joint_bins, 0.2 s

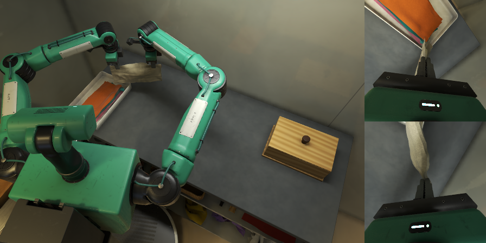R joints 105 19 -98 74 -80 86 -47, 702 -70 194, 10 2 -100, 98 19 10, 2. L joints 100 25 -89 83 93 -94 -21, 669 99 194, 9 1 -100, 98 19 9, 2. Torso joints 540. Base. Camera -203 -361 1132, 54 9 -84, 16 -99 -1

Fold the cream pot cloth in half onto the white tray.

127 123 130 126 127 126 116 5 129 138 128 144 126 127 151 10 128 128 128 128
